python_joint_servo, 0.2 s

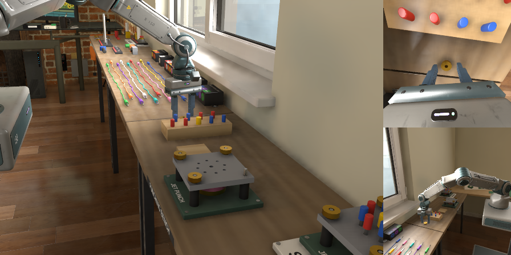R joints -50 69 -43 75 51 56 72, 619 274 26, 0 0 -100, -97 -25 0, 48. Torso joints 529. Base. Camera 327 -883 428, 25 90 -35, 96 -26 2
arm.servo_j([-0.872, 1.213, -0.758, 1.304, 0.894, 0.970, 1.255])
arm.gripper.move(0.048)
torso.move(0.529)
base.move(0.000, 0.000, 0.000)

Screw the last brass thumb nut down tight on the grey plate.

arm.servo_j([-0.864, 1.230, -0.747, 1.299, 0.901, 0.954, 1.251])
